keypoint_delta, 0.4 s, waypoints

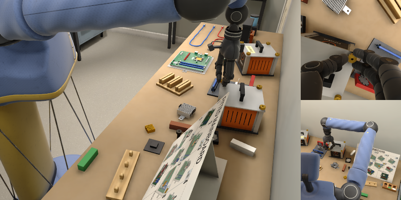R 301 526 902, 0 100 0, 1 0 100, 7, tips 0 -16 176, 15 14 177, -15 13 178. Base. Camera 662, 0 57 82, 100 -1 0

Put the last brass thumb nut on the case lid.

R498500502486501512512501487t500508496i500495499m500494498 B500500500
